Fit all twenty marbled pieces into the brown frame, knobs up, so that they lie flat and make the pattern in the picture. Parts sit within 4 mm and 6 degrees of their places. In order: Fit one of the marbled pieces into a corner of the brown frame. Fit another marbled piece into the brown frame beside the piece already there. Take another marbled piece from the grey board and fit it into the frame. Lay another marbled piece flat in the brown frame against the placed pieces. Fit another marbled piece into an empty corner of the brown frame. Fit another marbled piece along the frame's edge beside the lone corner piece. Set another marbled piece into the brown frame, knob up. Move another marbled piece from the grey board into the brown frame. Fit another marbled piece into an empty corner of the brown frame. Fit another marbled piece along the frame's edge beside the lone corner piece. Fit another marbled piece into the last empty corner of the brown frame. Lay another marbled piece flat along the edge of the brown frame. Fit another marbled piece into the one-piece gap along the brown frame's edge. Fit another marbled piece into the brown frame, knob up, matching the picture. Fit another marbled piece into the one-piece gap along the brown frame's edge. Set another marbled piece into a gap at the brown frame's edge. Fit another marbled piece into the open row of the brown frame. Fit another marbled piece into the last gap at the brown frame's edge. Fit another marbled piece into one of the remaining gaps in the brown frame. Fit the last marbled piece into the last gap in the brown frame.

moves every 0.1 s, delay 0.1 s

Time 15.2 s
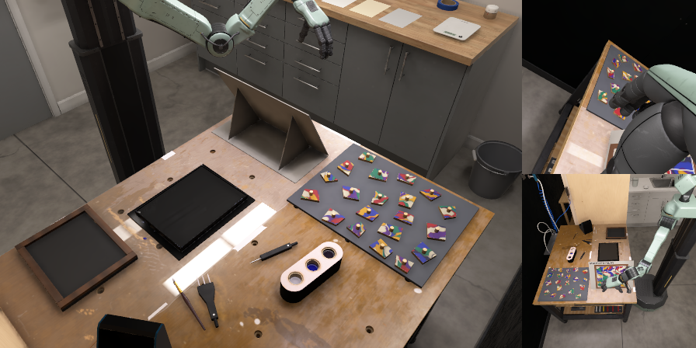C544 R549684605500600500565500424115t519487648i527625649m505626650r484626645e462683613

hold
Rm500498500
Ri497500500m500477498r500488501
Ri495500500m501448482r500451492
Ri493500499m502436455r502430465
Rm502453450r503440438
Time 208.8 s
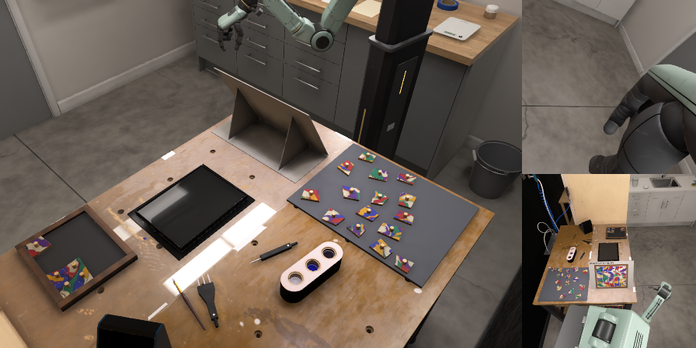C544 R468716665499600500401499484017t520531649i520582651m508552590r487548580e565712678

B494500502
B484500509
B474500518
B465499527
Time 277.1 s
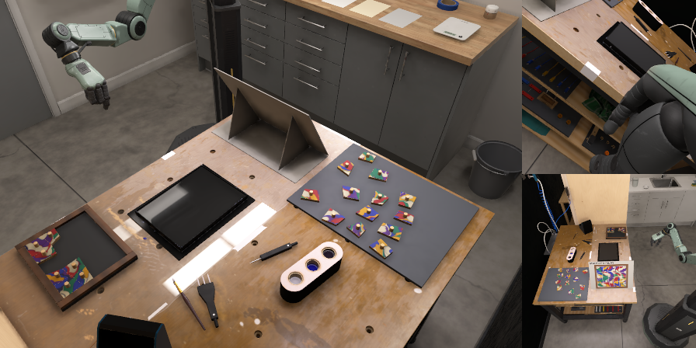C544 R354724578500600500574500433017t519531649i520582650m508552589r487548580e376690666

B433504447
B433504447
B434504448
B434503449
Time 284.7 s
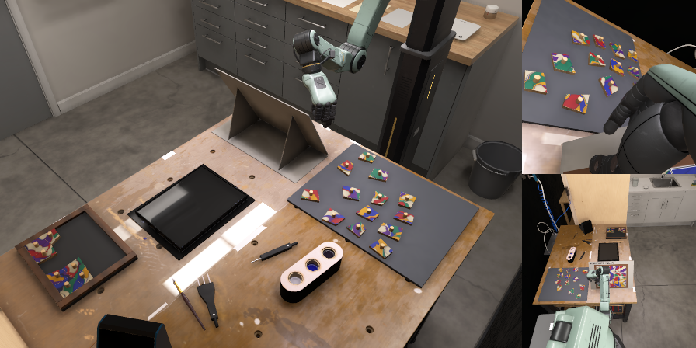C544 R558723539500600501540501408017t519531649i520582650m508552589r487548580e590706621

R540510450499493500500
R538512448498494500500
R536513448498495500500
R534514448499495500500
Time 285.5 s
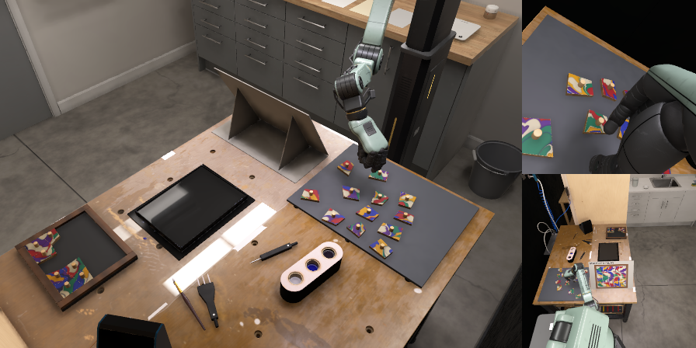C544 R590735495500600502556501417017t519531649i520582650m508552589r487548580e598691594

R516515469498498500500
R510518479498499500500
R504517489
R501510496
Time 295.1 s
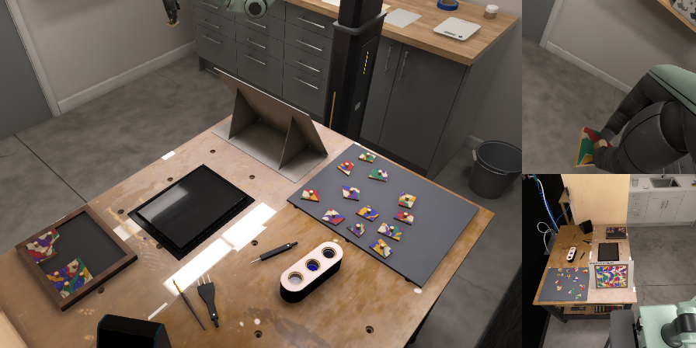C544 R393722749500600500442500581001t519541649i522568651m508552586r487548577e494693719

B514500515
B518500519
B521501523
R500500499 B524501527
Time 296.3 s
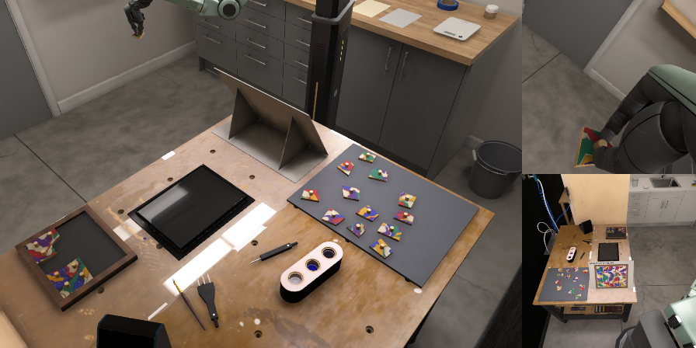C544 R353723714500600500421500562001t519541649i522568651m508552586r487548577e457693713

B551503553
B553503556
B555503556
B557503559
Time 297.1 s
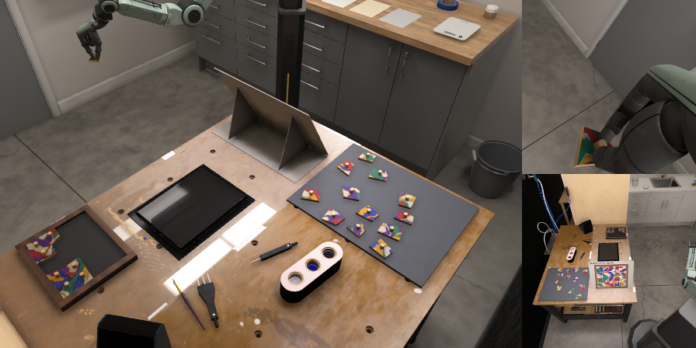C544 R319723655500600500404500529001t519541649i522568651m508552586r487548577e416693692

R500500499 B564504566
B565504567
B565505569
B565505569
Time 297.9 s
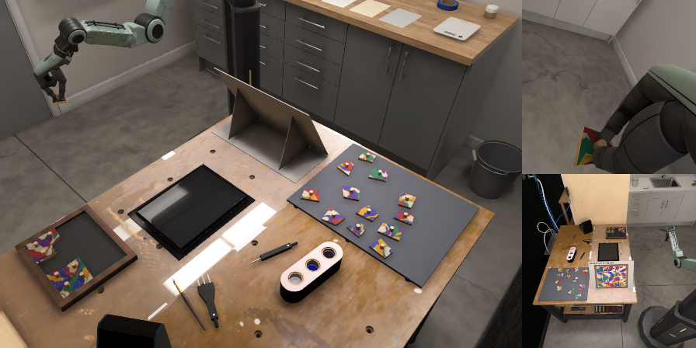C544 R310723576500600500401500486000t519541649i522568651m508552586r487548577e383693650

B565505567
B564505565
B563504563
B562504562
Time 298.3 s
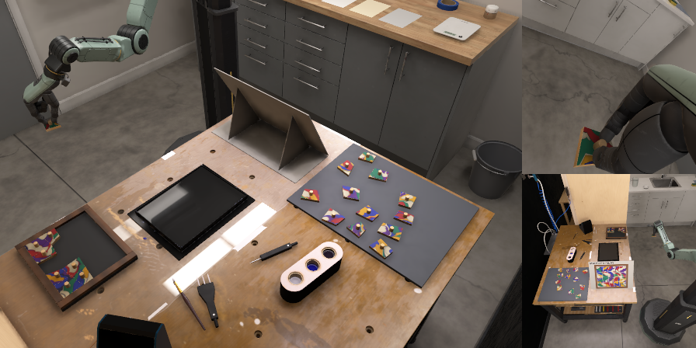C544 R319723537500600500406500465000t519541649i522568650m508552586r487548577e373693625

B561504562
R501500500 B559504559
B557504557
B555503555
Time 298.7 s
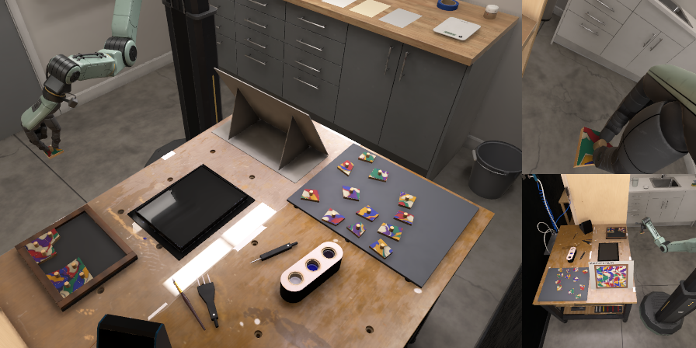C544 R334723503500600500415500447000t519541649i522568650m508552586r487548577e370693600

B553503552
B551503551
B549503548
B547502545
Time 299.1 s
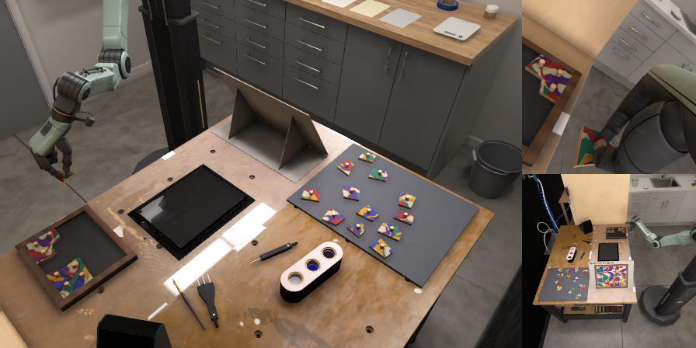C544 R353723476500600500426500433000t519541649i522568650m508552586r487548577e371693579

B544502542
B541502540
R500499501 B538501537
B535501533
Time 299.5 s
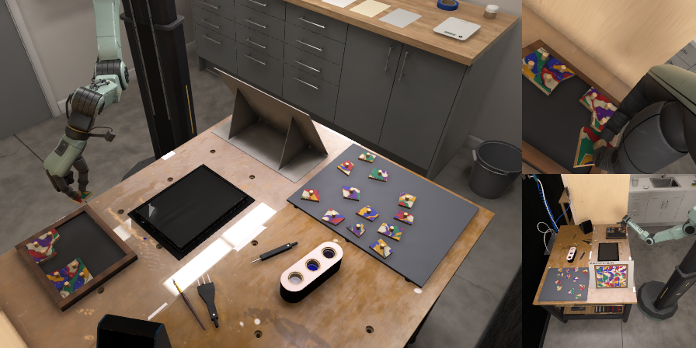C544 R371723457500600500436500423000t519541649i522568650m508552586r487548577e374693562

B532501531
B529501528
R499500501 B526500524
B523500520
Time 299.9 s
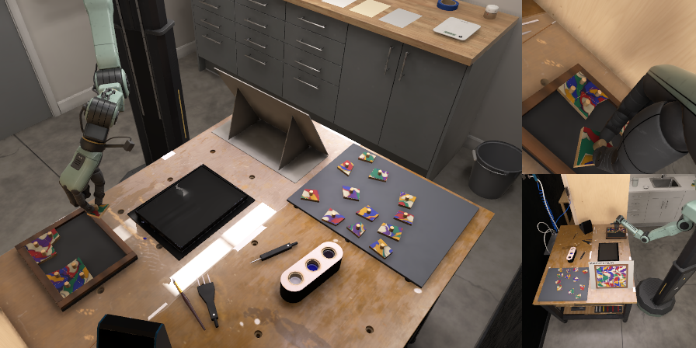C544 R386723445500600500445500417000t519541649i522568650m508552586r487548577e378693550

R499499500 B519500518
R499499500 B516500516
B512500513
B508500510
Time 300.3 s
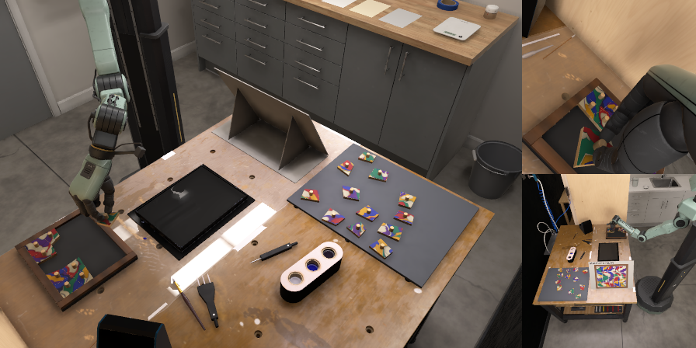C544 R393723438500600500449500414000t519541649i522568650m508552586r487548577e380693544

B505500507
hold
hold
R498500500500501500500 B500500500
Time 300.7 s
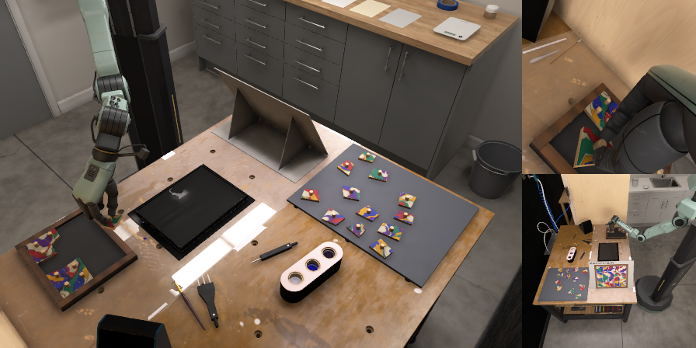C544 R395723437500600500450500413000t519541649i522568650m508552586r487548577e380693543

R487502499500506500500
R472505498500512500500
R455510497500519500500
R443513498500524500500
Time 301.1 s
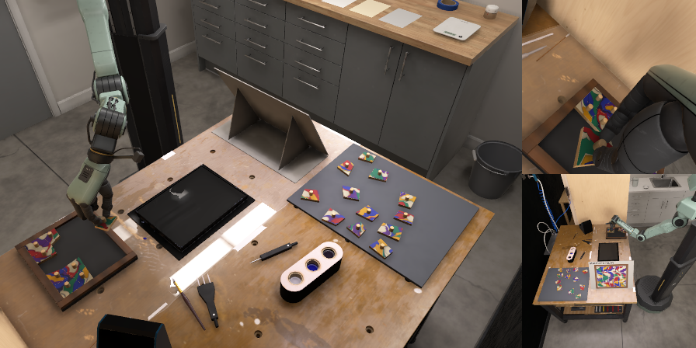C544 R386725436500600500439500421000t519541649i522568650m508552586r487548577e377693542

R440517500500525500500
R442522502500525501500
R452528503500521501500
R464531503500516501500
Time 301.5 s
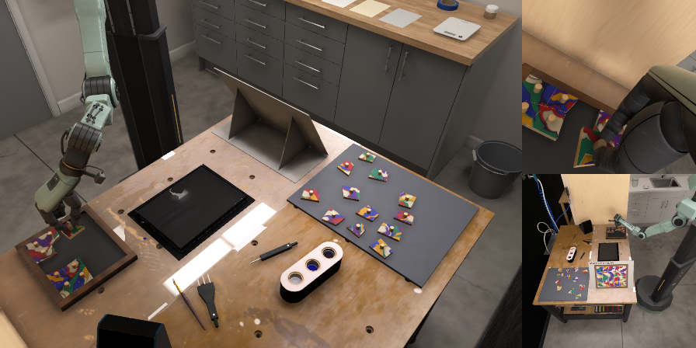C544 R360733437500600500414500449000t519541649i522568650m508552586r487548577e369692539

R481530503500509501500
R494524501
R500514501
hold
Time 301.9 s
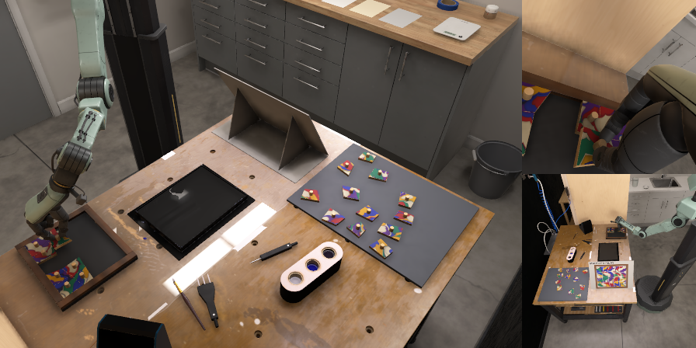C544 R353745437500600500409500460000t519541649i522568650m508552586r487548577e367692539

hold
hold
R501500500499499501500
R502501500498499501500
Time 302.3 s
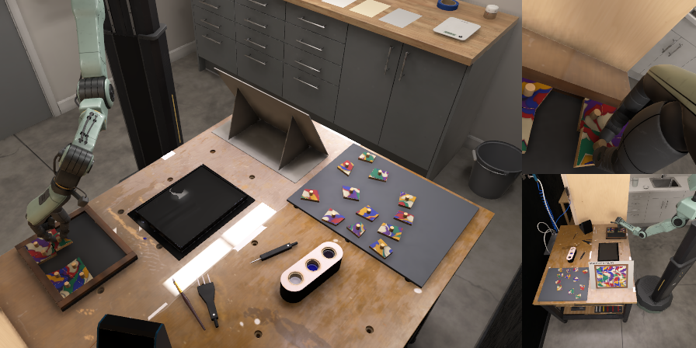C544 R353746438500600500409499459000t519541649i522568650m508552586r487548577e367693540

R501504500
R500507500
R498508499
R496506499
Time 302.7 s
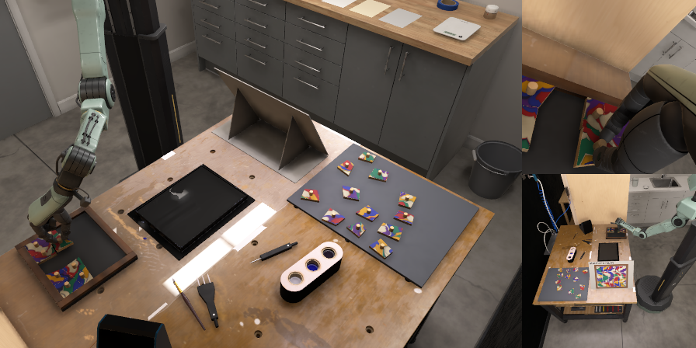C544 R353748437499600498409498459000t519541649i522568650m508552586r487548577e367693540

hold
R499501500
hold
hold
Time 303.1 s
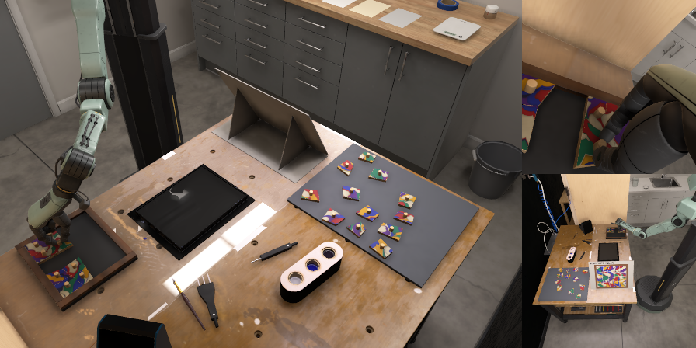C544 R352749437499600498409498459001t519541649i522568650m508552586r487548577e367693540

Rt500501500i500499500
R500501500
Rt500499500i500501500
hold
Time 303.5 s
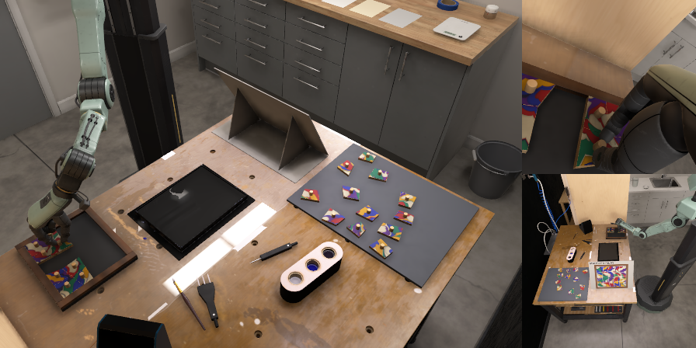C544 R352749437499600498409498459001t519540649i522568651m508552586r487548577e367693540

Rt500499500i500502500
Rt500499500
Rt500497500i499504500
R500498500t501494500i499508500m500500501r500500501
R500490500t500491500i498511500m500500502r500500502
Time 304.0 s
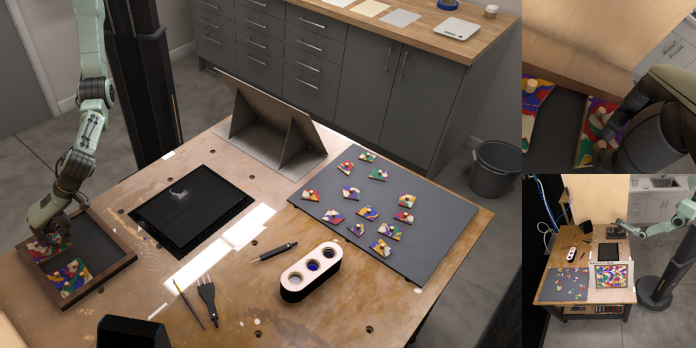C544 R352749437499600498409498459005t519537649i521571650m508552586r487548577e367693540

R501480500500499500500t500493500i499509500m500500502
R510474499500497500500t500497500m500500502r500500502
R522473499500494500500
R540477498500488500500t500501500
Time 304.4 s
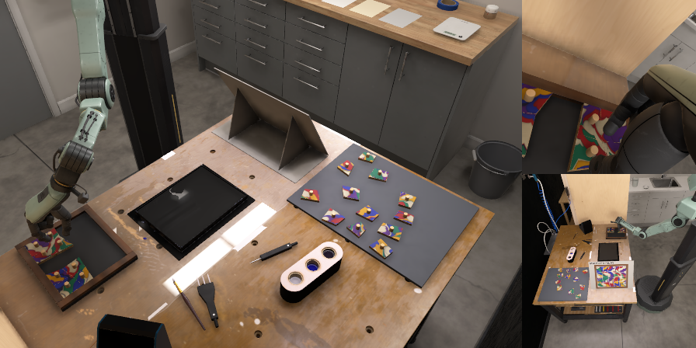C544 R356740437499600498410498455018t519530649i520581650m508552589r487548579e369693540

R554483498501484500500
R560487500501482500500
R562489502500482500500
R561491505500482500500
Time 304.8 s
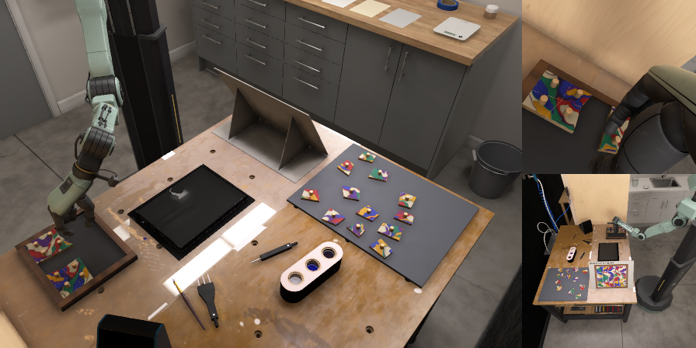C544 R380733437499600498424498435017t519531649i520581650m508552589r487548580e378693542

R561492507501481499500
R561493510500481499500
R561494512500482499500
R559495515501482500500
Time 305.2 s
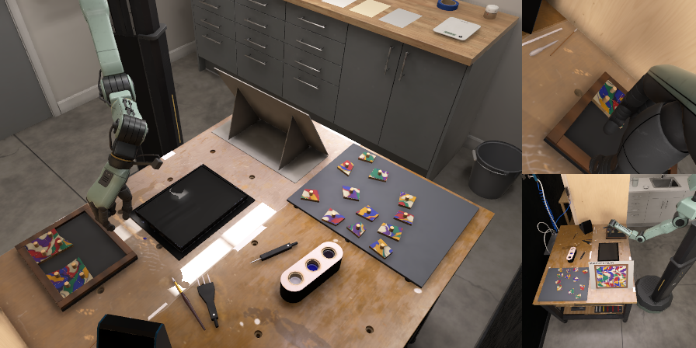C544 R407729440499600498446498416017t519531649i520581650m508552589r487548580e387693546

R559494517500482499500
R559495519500482499500
R558496521501482499500
R557496524501482500500
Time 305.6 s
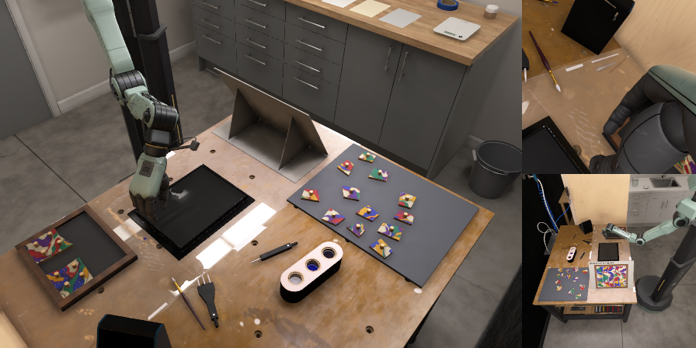C544 R434727448499600499472499404017t519531649i520581650m508552589r487548580e396693550

R556496526500482500500
R555496528500482499500
R553496530501482499500
R552496532501482499500
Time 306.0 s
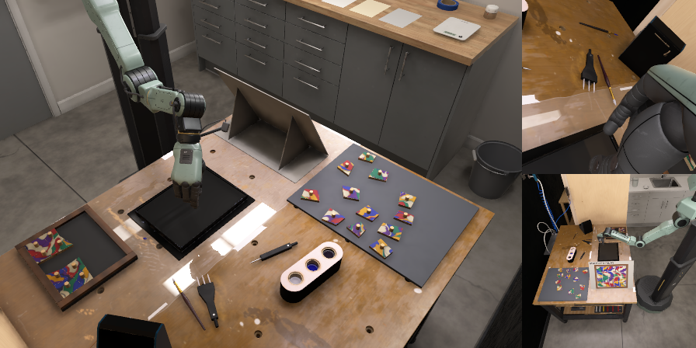C544 R460725460499600499499499400017t519531649i520581650m508552589r487548580e404692555

R550497533500483499500
R539498528500486500500
R527498521501490500500
R513499511501495499500
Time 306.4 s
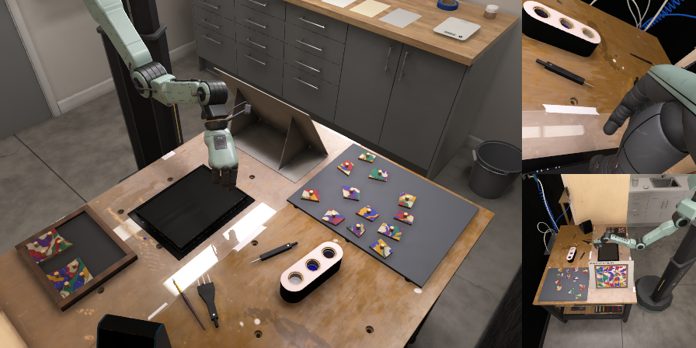C544 R479724474499600499523500403017t519531649i520581650m508552589r487548580e410691560

R503500503
hold
R499500499
hold
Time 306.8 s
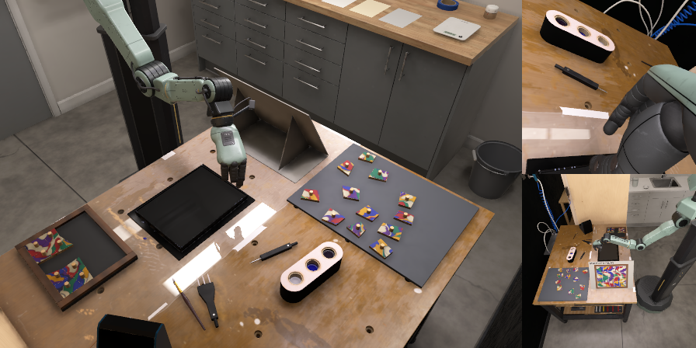C544 R481724475500600500526500403017t519531649i520581650m508552589r487548580e410692560

B498500498
B494500494
B489500489
B485500484
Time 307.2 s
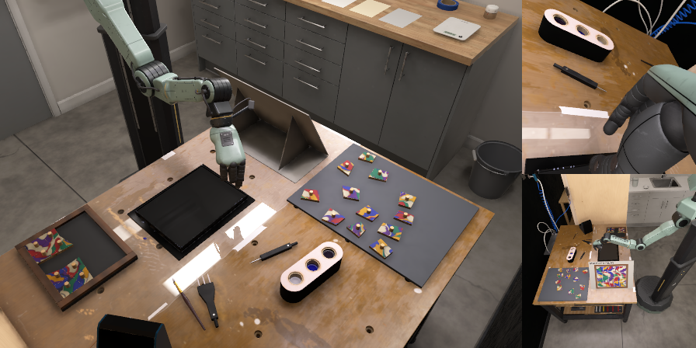C544 R480724475500600500524500403017t519531649i520581650m508552589r487548580e409692562

B481500480
R499499500 B476501476
B472501472
B468501469
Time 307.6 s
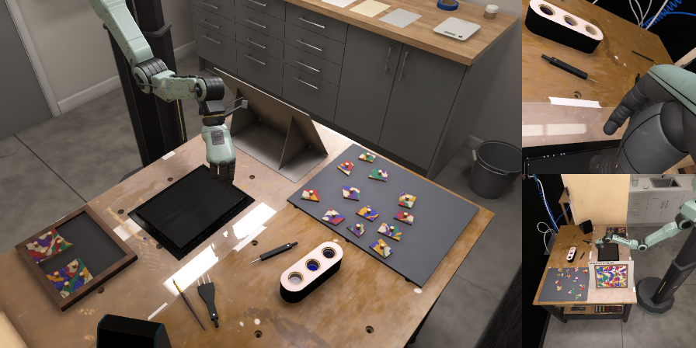C544 R471724476500600500517500402017t519531649i520581650m508552589r487548580e407692568

B465501465
B461501460
R500500500 B458502457
B454502453
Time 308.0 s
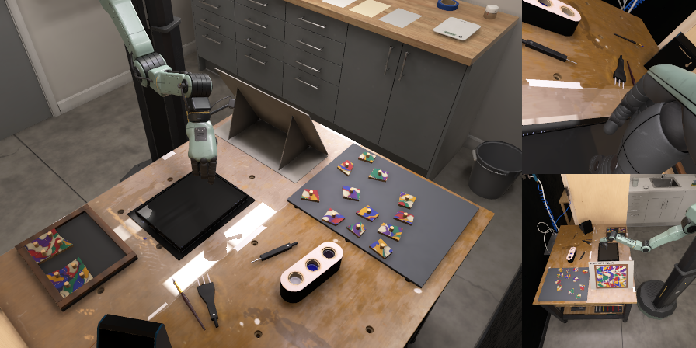C544 R458724480500600500506500400017t519531649i520581650m508552589r487548580e404692579

B451502451
B449502448
R500500501 B446503444
B443503441
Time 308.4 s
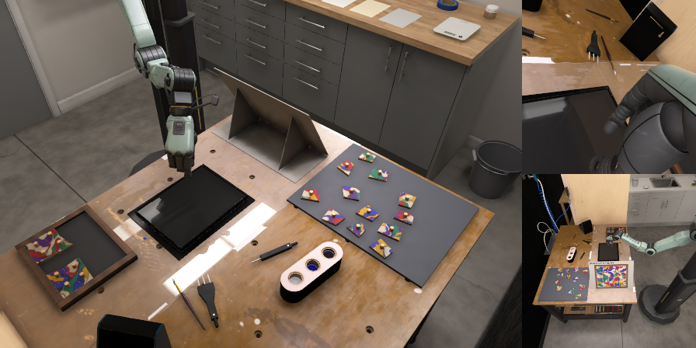C544 R441724488500600500490500400017t519531649i520581650m508552589r487548580e403692595

B441503440
B440504439
B438504436
B437504437
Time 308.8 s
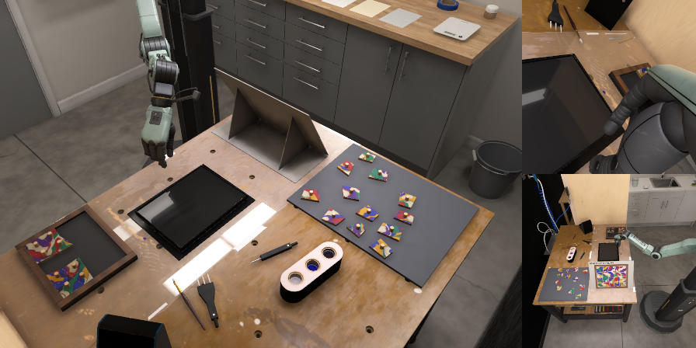C544 R421724501500600500471500404017t519531649i520581650m508552589r487548580e405692613

B436504436
B436504435
B435504434
B435505434
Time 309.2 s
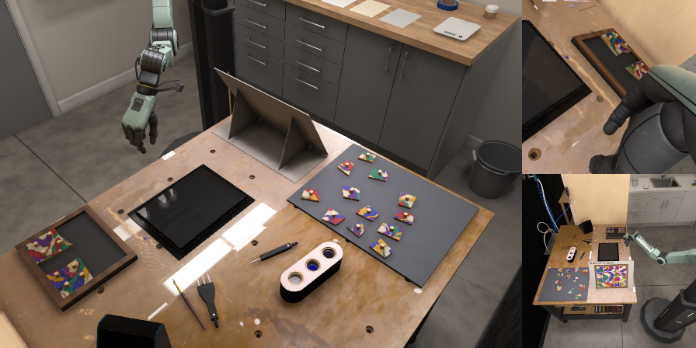C544 R404724519500600500452500412017t519531649i520581650m508552589r487548580e412692632

B435505434
B436504436
B437504437
R500500499 B437504436
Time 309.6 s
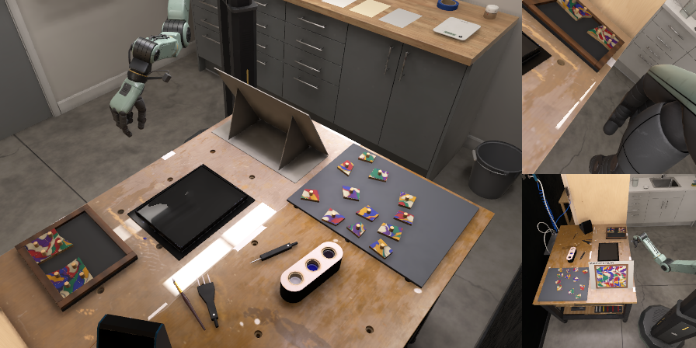C544 R390724540500600500435500424017t519531649i520581650m508552589r487548580e421692649

B439504438
B441504440
B443504443
B445504446
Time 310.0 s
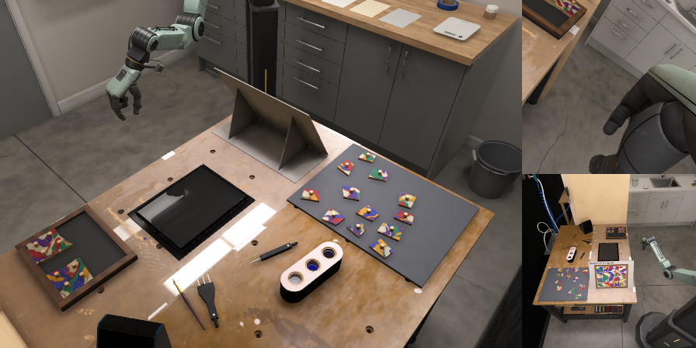C544 R382724562500600500421500439017t519531649i520581650m508552589r487548580e433692662

B448503448
B450503451
B453503454
R500500500 B456503458
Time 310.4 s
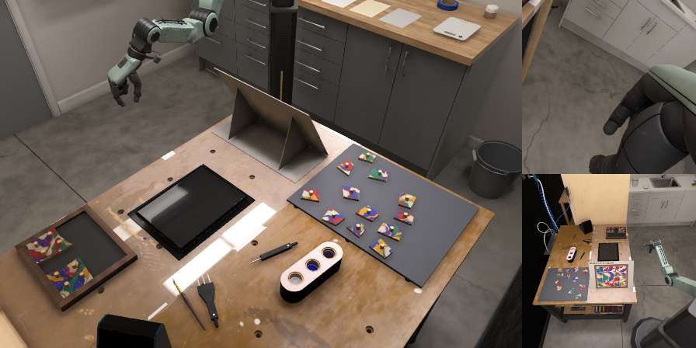C544 R378724582500600500412500453017t519531649i520581650m508552589r487548580e445692672

B460502463
R500501499 B464502467
B467502470
B471501475
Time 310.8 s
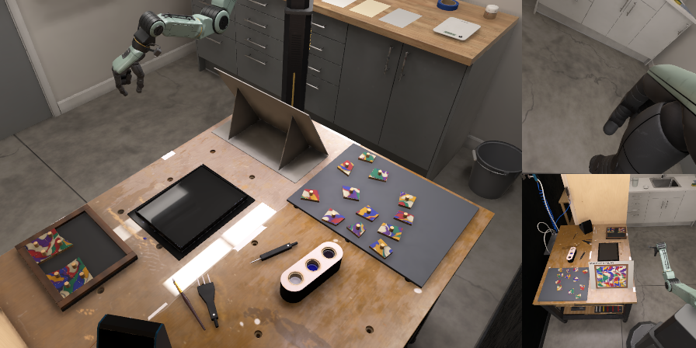C544 R377724597500600500406500465017t519531649i520581650m508552589r487548580e455692677

R500500500 B475501480
B479501483
R500500499 B484501487
B488501491
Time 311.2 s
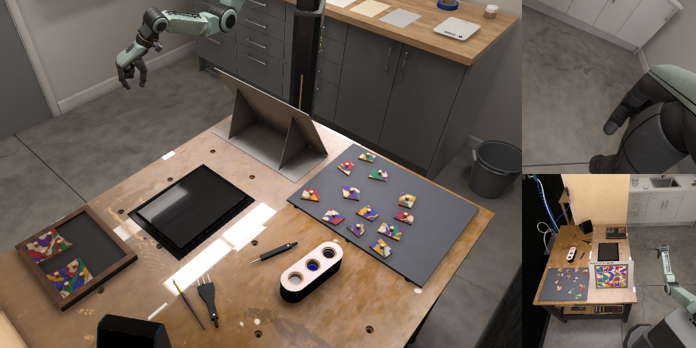C544 R378724605500600500404500471017t519531649i520581650m508552589r487548580e461692680

B492501493
B496500497
B495501497
B486501493
